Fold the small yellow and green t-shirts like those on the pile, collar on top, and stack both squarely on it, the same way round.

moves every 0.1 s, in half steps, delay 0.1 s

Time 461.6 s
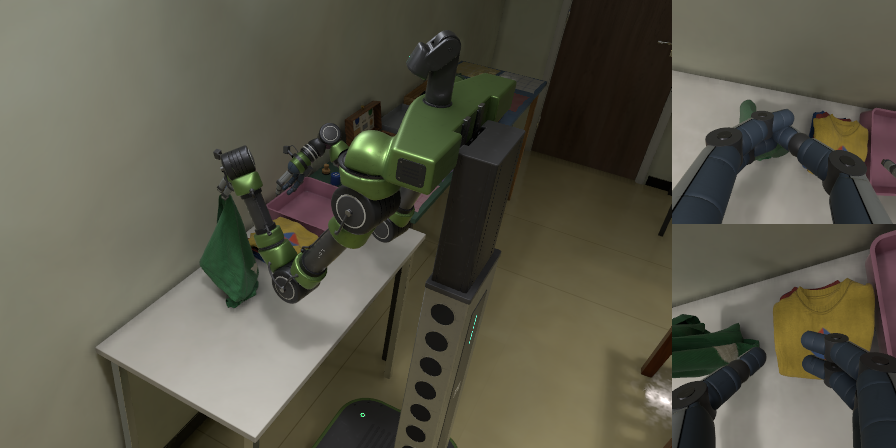C533 R476762697455589502555526580029t500476645i512523646m488523646e563766662 L436735645461584538545481587000t500498643i512500647m488488645e493759575

L508528468498500495500
L510536459496498494500
L510540454497498492500
L510544450495498491500
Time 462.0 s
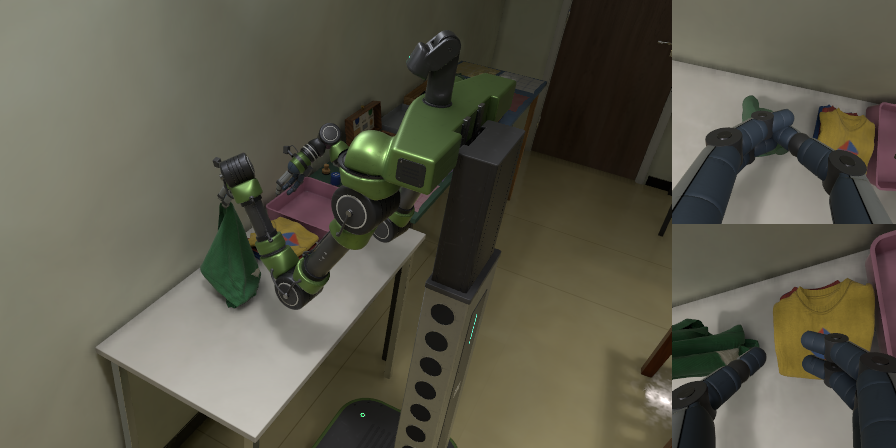C533 R476762697455589502555526580029t500476645i512523646m488523646e563766662 L438740640464586537544481588000t500498643i512500647m488488645e495761572

L512544450495500491500
L512546450495500491500
L512546450495498491500
L512544450495498491500
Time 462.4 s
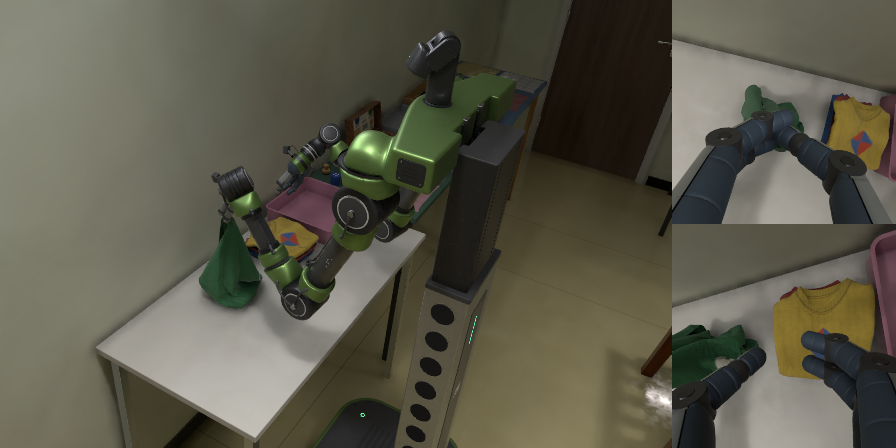C533 R476762697455589502555526580029t500476645i512523646m488523646e563766662 L439747631468588535542480588000t500498643i512500647m488488645e499764566

L512544450495498491500
L513544449495498491500
L515546449495500491500
L515546449495500491500
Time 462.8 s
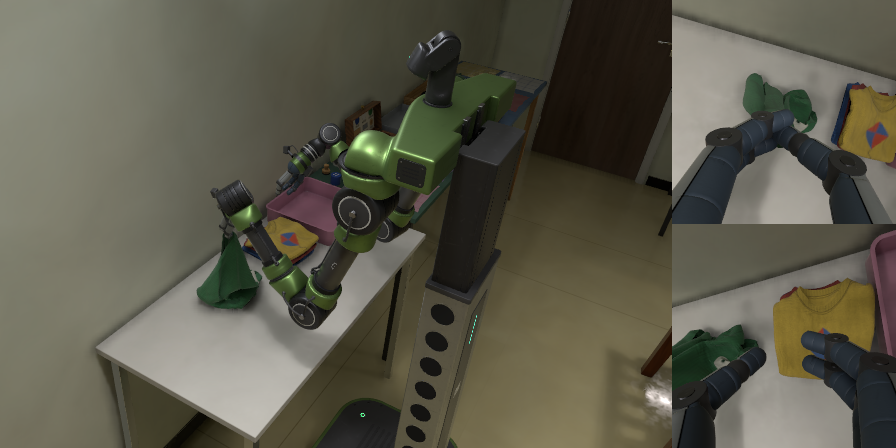C533 R476762697455589502555526580029t500476645i512523646m488523646e563766662 L441755623472591532540480589000t500498643i512500647m488488645e504767560

L514546451495498491500
L514544451495498491500
L514544451495498491500
L517544450495498491500
